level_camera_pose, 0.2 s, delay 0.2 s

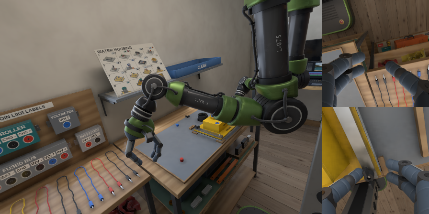R 459 513 974, -8 100 -5, 89 9 45, 34, tips 0 -27 146, 12 24 147, -12 24 146. L -98 322 408, 0 100 -1, -92 -1 -38, 32, tips 0 25 145, 12 -24 147, -12 -24 147. Base. Camera 586, -5 35 94, 99 16 0
R615628494492600495589509545034t500500500i500500500m500500500 L475581352500600499408499462032t500500500i500500500m500500500 B500500500

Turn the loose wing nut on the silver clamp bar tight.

R621628496492600496589509545032t500501500i500501499
